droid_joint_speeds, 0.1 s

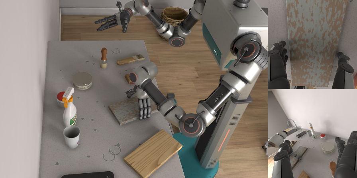R joints 9 17 11 125 81 -69 68, 584 -224 275, 58 81 -7, 77 -57 -27, 126, tips 0 -76 145, 23 102 130, 0 74 147, -23 102 130. L joints 39 24 -55 101 -142 102 -14, 479 103 21, 13 5 -99, 35 -94 0, 126, tips 0 82 141, 23 -80 143, 0 -80 143, -23 -80 143. Torso joints 857. Base. Camera 783 1153 1193, -18 -70 -69, -98 15 10

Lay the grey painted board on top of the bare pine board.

[0.00, 0.00, 0.00, 0.00, 0.00, 0.00, 0.00, 0.00, 0.000, 0.000, 0.000, 0.000, 0.000, 0.000, 0.000, 0.000, 0.000, 0.000, 0.000, 0.000, -0.01, 0.00, 0.01, 0.00, 0.00, 0.00, -0.01, 0.03, 0.000, -0.038, -0.003, 0.000, 0.033, 0.002, 0.000, 0.033, 0.002, 0.000, 0.033, 0.002, 0.000, 0.000, 0.000, 0.00]
